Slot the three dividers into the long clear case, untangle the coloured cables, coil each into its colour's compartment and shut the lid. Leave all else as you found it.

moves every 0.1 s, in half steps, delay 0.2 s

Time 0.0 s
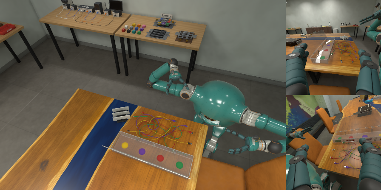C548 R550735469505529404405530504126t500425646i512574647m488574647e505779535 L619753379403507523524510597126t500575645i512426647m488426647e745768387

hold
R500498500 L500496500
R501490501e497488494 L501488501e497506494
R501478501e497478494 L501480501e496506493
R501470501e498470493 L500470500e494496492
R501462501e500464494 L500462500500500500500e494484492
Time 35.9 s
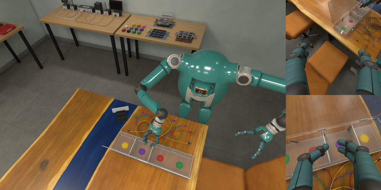C548 R493780396458578454421493561022t500480646i512519647m488519647e482746487 L634745368433571478469500595126t500575645i512426647m488426647e728705432

R443502590499522501500
R445502589497524500500
R443500590497524500500
R443500590499522501500
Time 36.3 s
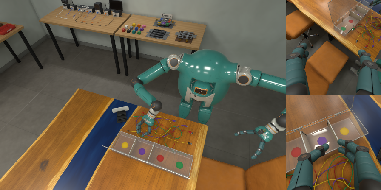C548 R480780416450577460433494574022t500480646i512519647m488519647e475745505 L634744368433571478469500595126t500575645i512426647m488426647e728705432

R445500589499522501500
R445502589497522500500
R445502589497522500500
R445500589499524501500
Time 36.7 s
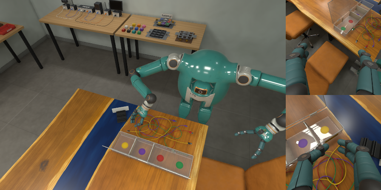C548 R468780436444576467446496584022t500480646i512519647m488519647e471738524 L634744368433571478469500595126t500575645i512426647m488426647e728705432

R443500590499524501500e500454578
R443502590497522500500
R443502590497522500500
R443500590497524500500
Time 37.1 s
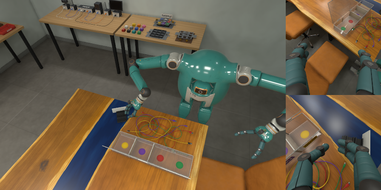C548 R455780456438575476461498592022t500480646i512519647m488519647e471727542 L634744368433571478469500595126t500575645i512426647m488426647e728705432

R443502590499524501500
R447514583500522500500
R453530574500520500500
R468540550499512501500
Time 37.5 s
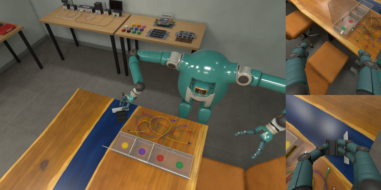C548 R443781475435575485477500597022t500480646i512519647m488519647e474715555 L634744368433571478469500595126t500575645i512426647m488426647e728705432

R488540521499504501500
R497526506
R500510500
hold
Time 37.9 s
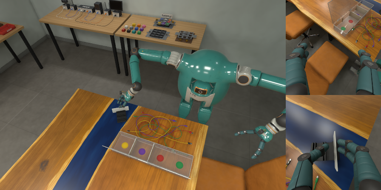C548 R439788482434574488483500598022t500480646i512519647m488519647e476718559 L634745368433571478469500595126t500575645i512426647m488426647e728705432

hold
hold
R499520504500504500500
R497538506500508500500
R499546504
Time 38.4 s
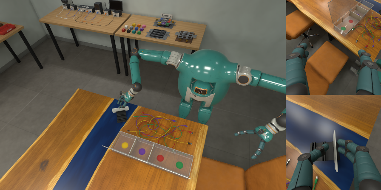C548 R439789482434574488483500599022t500480646i512519647m488519647e476720559 L634744368433571478469500595126t500575645i512426647m488426647e728705432

R500546503500504500500
R500540503
R500530500
R500518500
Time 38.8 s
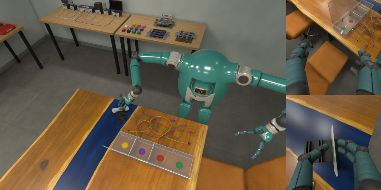C548 R439799483433574491487500599022t500480646i512519647m488519647e477729558 L634744368433571478469500595126t500575645i512426647m488426647e728705432

hold
hold
hold
Rt500506500i500495500m500495500
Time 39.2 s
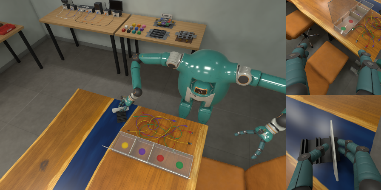C548 R439802483433574491487500599022t500480646i512519647m488519647e477730558 L634744368433571478469500595126t500575645i512426647m488426647e728705432

hold
Rt500506500i500495500m500495500
Rt500506500i500495500m500495500
Rt500506500i500495500m500495500
Rt500506500i500495500m500495500
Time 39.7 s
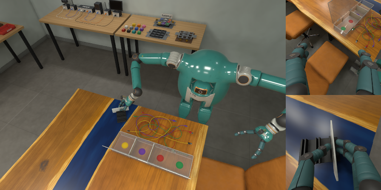C548 R439802483433574491487500599009t500487646i512513647m488514647e477730558 L634744368433571478469500595126t500575645i512426647m488426647e728705432

Rt500506500i500495500m500495500
Rt500501499i500495500m500495500
Rt500502499i500499500m500497500
Rt500514493i500491496m500492496
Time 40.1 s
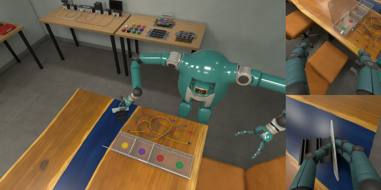C548 R439802483433574491487500599002t500491647i512509647m488509647e477730558 L635745368433571478469500595126t500575645i512426647m488426647e728705432

Rt500526485i500483491m500484491
Rt500533479i500476487m500478487
Rt500531480
R500500500503500500500i500477487
R500496500506500500500
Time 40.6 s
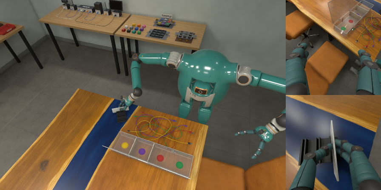C548 R438802483433574491487500599000t500493645i512508647m488507646e477730558 L634745368433571478469500595126t500575645i512426647m488426647e728705432

R500494500510500501500
R500492497514500503500
R501480499514500503500
R500462500
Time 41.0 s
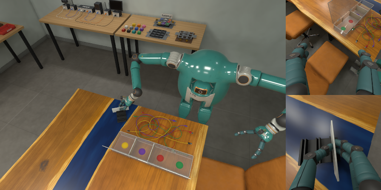C548 R439801484433574496487495599000t500493645i512508647m488507646e476730555 L634744368433571478469500595126t500575645i512426647m488426647e728705432

R500452500
R500452500
R500466500
R500484500
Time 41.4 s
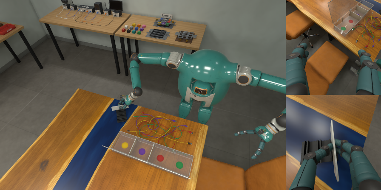C548 R439793483432574499488490599000t500493645i512508647m488507646e474723554 L634744368433571478469500595126t500575645i512426647m488426647e728705432

R500496500
hold
hold
R501474499
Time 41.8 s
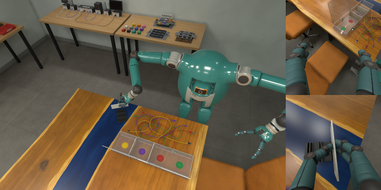C548 R439790483432574499488490599000t500493645i512508647m488507646e474722554 L634744368433571478469500595126t500575645i512426647m488426647e728705432

R508448494500498500500
R536450474500492500500
R566464452500486500500
R581480439500482500500
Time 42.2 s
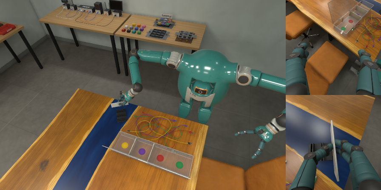C548 R442782481432574497485490598000t500493645i512508647m488507646e473716553 L634744368433571478469500595126t500575645i512426647m488426647e728705432

R587494434500482500500
R590500434500482500500t500529481i500476486m500478487
R591500432500480500500e495566428
R590500434500480500500e493544415
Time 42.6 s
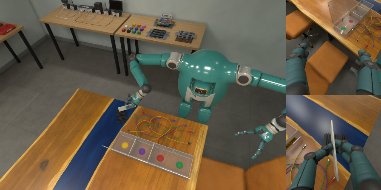C548 R461779467433573488472490595000t500493645i512508646m488507646e471727542 L634745368433571478469500595126t500575645i512426647m488426647e728705432

R590500434499480499500e494526405
R590500434500482497500e497518397
R588498432501482499500e504512390
R590500434500480500500e511508388
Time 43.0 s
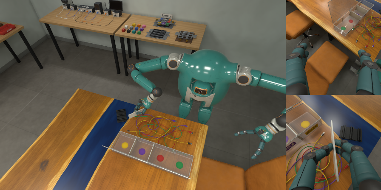C548 R481779452436574479458490590000t500493645i512508646m488507646e470735521 L634744368433571478469500595126t500575645i512426647m488426647e728705432

R588500435500480500500e517500388
R590500434501482499500e522492385
R588498435500482497500e531482388
R591500435499480499500e538474389
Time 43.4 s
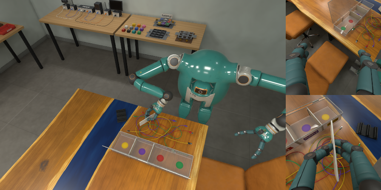C548 R500779437439574470446489583000t500493645i512508646m488507646e474735495 L634744368433571478469500595126t500575645i512426647m488426647e728705432

R590500436500480500500e545468393
R588498435501482499500e552460397
R588500435501482499500e558454406
R590502436501480499500e565448410
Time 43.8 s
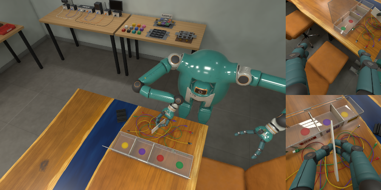C548 R520779422444574462435489575000t500493645i512508646m488507646e484728471 L634744368433571478469500595126t500575645i512426647m488426647e728705432

R590500436499480499500e569442417
R590500436500480497500e577440424
R590498434501482499500e578452437
R588500435500482500500e576480451
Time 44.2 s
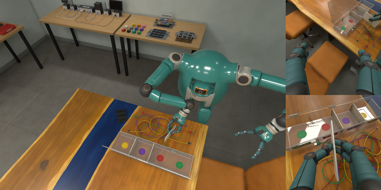C548 R540779407450574454424490565000t500493645i512508646m488507646e500716452 L634745368433571478469500595126t500575645i512426647m488426647e728705432

R588500435500480500500
R588500435500480497500
R587500436500480497500
R576500445499484499500
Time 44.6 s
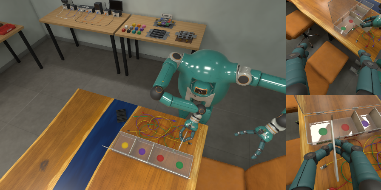C548 R559779392457574448416489554000t500493645i512508646m488507646e516714443 L634745368433571478469500595126t500575645i512426647m488426647e728705432

R560500458499488499500
R532498478500492500500
R508498494
R499500499499498499500
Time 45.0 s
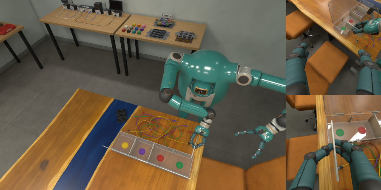C548 R572779383462574444412489546000t500493645i512508646m488507646e527714439 L635745368433571478469500595126t500575645i512426647m488426647e728705432

hold
hold
hold
B501497500
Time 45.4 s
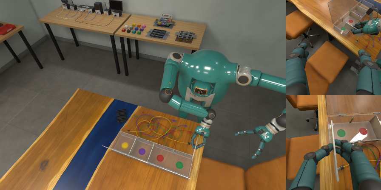C548 R572779383463574444411490545000t500493645i512508646m488507646e527714439 L634744368433571478469500595126t500575645i512426647m488426647e728705432

B502492500
R499500501t500528482 B503487500
B504482500
B505477500
B506473500
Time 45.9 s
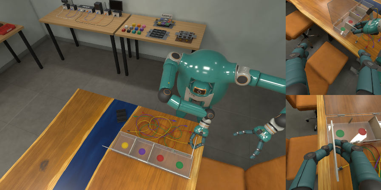C548 R568779383463574444411490545000t500493645i512508646m488507646e521715440 L631745368433571478469500595126t500575645i512426647m488426647e722705433

B506469500
B507467500
B508465501
B508464501
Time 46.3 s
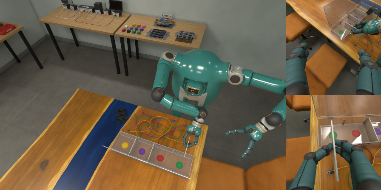C548 R556779386463574444411490545000t500493645i512508646m488507646e508715442 L618745371433571478469500595126t500575645i512426647m488426647e709705436

B508464500
B507465500
B507467500
B507470500
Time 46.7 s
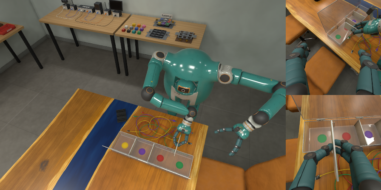C548 R540779388463574444411490545000t500493645i512508646m488507646e492715445 L602744373433571478469500595126t500575645i512426647m488426647e693705439

B506473500
B505477500
B504481500
B503486500
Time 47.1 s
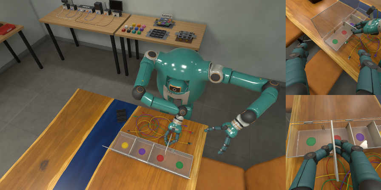C548 R526779390463574444411490545000t500493645i512508646m488507646e480715447 L589745376433571478469500595126t500575645i512426647m488426647e681705441

B502492500
B501497500
hold
hold
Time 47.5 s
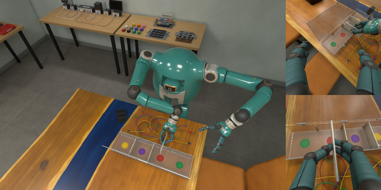C548 R521779391463574443411490545000t500493645i512508646m488507646e475715448 L583744377433571478469500595126t500575645i512426647m488426647e677705441

hold
hold
R510504481
R521508462
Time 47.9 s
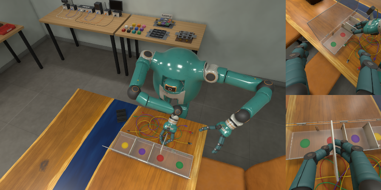C548 R521779391463574444411490545000t500493645i512508646m488507646e476715448 L584744376433571478469500595126t500575645i512426647m488426647e677705441

R526510450
R530512446
R530514446
R528516449
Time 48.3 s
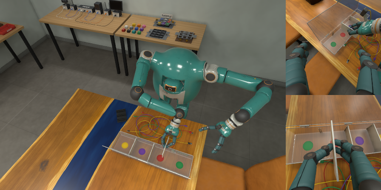C548 R525781383463574444411490545000t500493645i512508646m488507646e484717446 L584745376433571478469500595126t500575645i512426647m488426647e677705441

R519522463
R511526480
R504518493
hold
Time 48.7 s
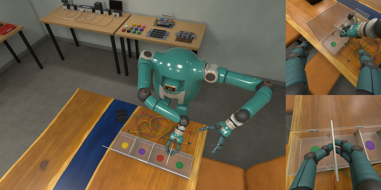C548 R530785373463574444411490545000t500493645i512508646m488507646e494720446 L584745376433571478469500595126t500575645i512426647m488426647e677705441

hold
hold
Rt500528483i500475485m500477487
hold
hold
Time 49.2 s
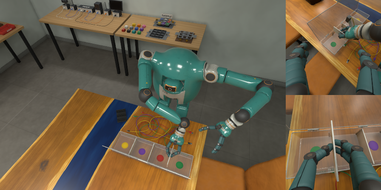C548 R531787373463574443411490545000t500493645i512508646m488507646e494721446 L584744376433571478469500595126t500575645i512426647m488426647e677705441

R500502497499500501500
R498504493496498504500
R500506492492498506500
R501508496493498504500
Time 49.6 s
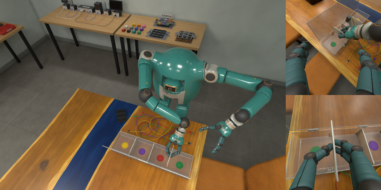C548 R531787372463573443411490545000t500493645i512508646m488507646e495721446 L584744376433571478469500595126t500575645i512426647m488426647e677705441

R501508499494498503500
R500510500
R500510500
R500506503
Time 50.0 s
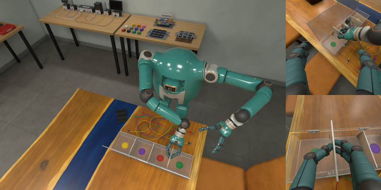C548 R531788371461569439411489544000t500493645i512508646m488507646e496723446 L584744376433571478469500595126t500575645i512426647m488426647e677705441

R502504507
R503504506
R501506501501500499500
R499506499506500497500
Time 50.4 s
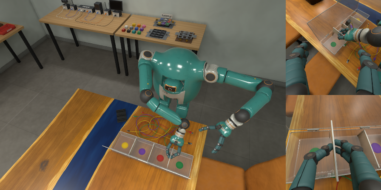C548 R531790372461569439411489544000t500493645i512508646m488507646e496723446 L584744376433571478469500595126t500575645i512426647m488426647e677705441

R499508496508500497500
R499508496508500497500
R500508497506500497500
R500510497
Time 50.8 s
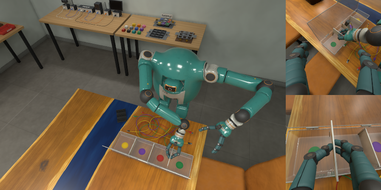C548 R531792371463572442411489543000t500493645i512507646m488507646e496724446 L584744376433571478469500595126t500575645i512426647m488426647e677705441

R500512500
R500512500
R500512500
R500510500
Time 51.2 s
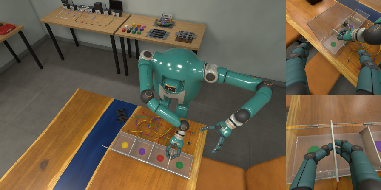C548 R531794371463573443410489543000t500493645i512507646m488507646e497725447 L584744376433571478469500595126t500575645i512426647m488426647e677705441

R500510500
R499510499
R500510500
R499512501
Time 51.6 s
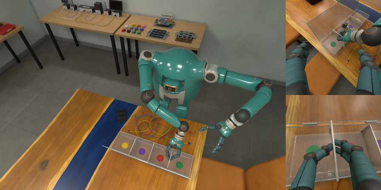C548 R531796371463573443410489543000t500493645i512507646m488507646e497727447 L584744376433571478469500595126t500575645i512426647m488426647e677705441

R499512501
R500512500
R500512500
R500512500
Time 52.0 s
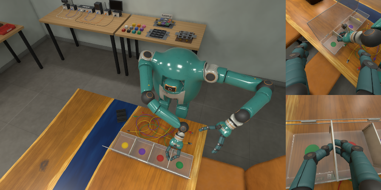C548 R531799371463573443410489543000t500493645i512507646m488507646e498728447 L584744376433571478469500595126t500575645i512426647m488426647e677705441

R500510500
R500510500
R499510499
R499510499
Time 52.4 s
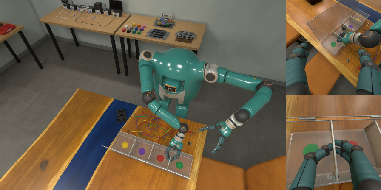C548 R531801371463573443410489543000t500493645i512507646m488507646e499730448 L584744376433571478469500595126t500575645i512426647m488426647e677705441

R500510500
R499510501
R500500500
hold
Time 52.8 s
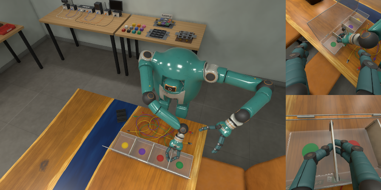C548 R531802371463573442410489543000t500493645i512507646m488507646e499731448 L584744377433571478469500595126t500575645i512426647m488426647e677705441

hold
hold
hold
hold
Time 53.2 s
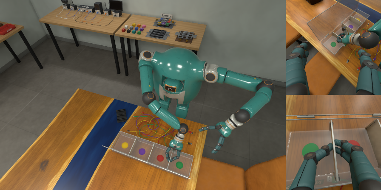C548 R531802371463573443410489543000t500493645i512508646m488507646e499730448 L584744377433571478469500595126t500575645i512426647m488426647e677705441

Rt500524487i500482491m500483492
Rt500507499i500496499m500497500
Rt500473507i500519505m500524506
Rt500446504i500556503m500548505
Rt500439499i500555502m500555501
Rt500459495i500544496
Rt500479494i500523494m500526494
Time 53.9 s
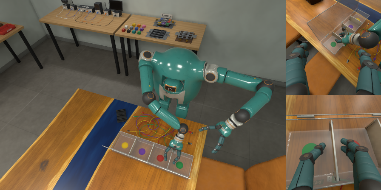C548 R531803371463573443410489543085t500447652i512551652m488548653e499730448 L583745376433571478469500595126t500575645i512426647m488426647e677705441

Rt500490497i500512496
Rt500494498
hold
hold
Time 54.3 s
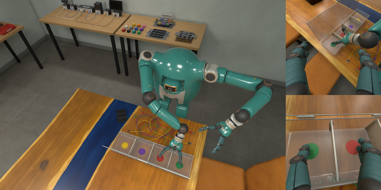C548 R531802371463573443410489543126t500425646i512573647m488572647e499730448 L584744376433571478469500595126t500575645i512426647m488426647e677705441

hold
Rt500501500
Rt500501500
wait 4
R500486503t500507500i500493500m500493500 L499502501503496500500t500495500i500505500m500505500
R501468504t500512500i500488500m500489500 L496506504506494503500
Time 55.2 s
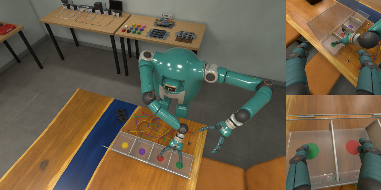C548 R531802371463573443410489543126t500425646i512574647m488573647e499730448 L584744376433571478469500595126t500575645i512426647m488426647e677705441

R501456504t500511499i500489499m500490499 L494510509509490503500t500495500i500505500m500505500
R503452506t500509499i500490499m500490499 L492514511513486504500t500496500i500504500m500504500
R504448507t500507500i500489500m500490500 L490516513514484505500t500496500i500505500m500505500
R504446507t500506500i500488500m500489500 L489520514516480507500i500504500m500504500
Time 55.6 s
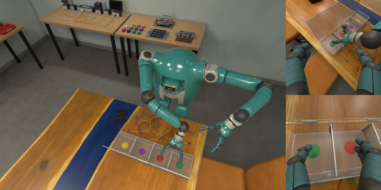C548 R531795372463573443410489543108t500437646i512561647m488562647e496725447 L583746378433571477463495593120t500569646i512432647m488432647e677704442

R499448510t500506500i500488500m500488500 L489522514518478507500t500497500i500504500m500504500
R492452517503500500500t500506500i500488496m500489498 L487520510518478507500i500504500m500504500
R476462527507496498500t500507500i500488491m500489493 L487520504520478505500t500497500i500504500m500504500
R462474539511494497500t500508500i500486485m500488487 L489522497520478505500t500497500i500504500m500504500
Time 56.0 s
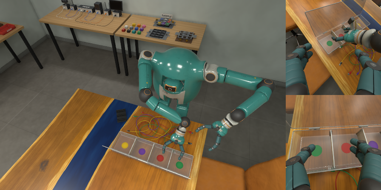C548 R532784374464574443410489543086t500445646i512547646m488548647e492718445 L580751381433571476450481584110t500565646i512437647m488437647e677703442

R451486547514492494500t500509497i500488488m500488486 L489522495518476507500t500497500i500504500m500504500
R447498552514492494500t500509494i500490493m500489491 L489522497518476507500t500497500i500504500m500504500
R443502553514492494500t500509491i500490498m500489496 L490522499520478508500t500497500i500504500m500504500
R444502552515492496500t500512487i500488499m500490499 L489522497520478508500t500497500i500504500m500504500
